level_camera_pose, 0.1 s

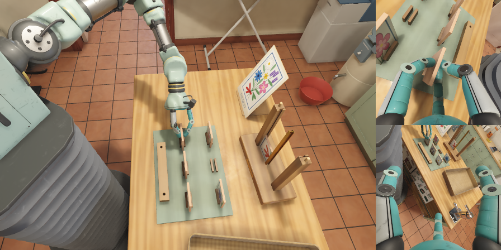R -319 429 -93, 59 55 59, 72 -3 -70, 142, tips 0 -82 147, 71 41 147, -71 41 147. L -18 730 427, 8 70 -71, -43 -62 -66, 7, tips 0 8 147, 13 -8 147, -9 -6 146. Base. Camera 802, 1 84 53, 100 -1 0
R420607227559555559572497430142t500500500i500500500m500500500 L495682357508570429457438434007t500500500i500500500m500500500 B500500500

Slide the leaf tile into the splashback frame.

L496682357508570429457438434000t500485491i479512487m517510488
